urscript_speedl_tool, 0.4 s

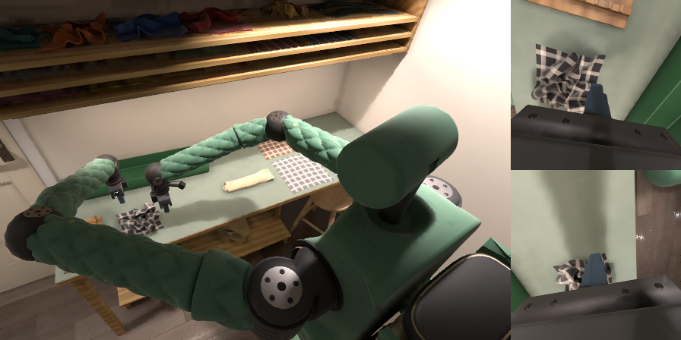R -345 955 769, 0 100 -1, 44 -1 -90, 0. L -549 953 811, 1 100 0, -44 0 90, 0. Base. Camera 1045, 3 68 74, 100 -4 0

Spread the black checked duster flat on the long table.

speedl(in_tool([-0.080, 0.011, 0.071, -0.01, 0.01, 0.00]), a=5) # right
rq_move(255) # right
speedl(in_tool([0.064, 0.002, 0.070, 0.00, 0.00, 0.00]), a=5) # left
rq_move(255) # left
set_base([0.000, 0.000, 0.000])
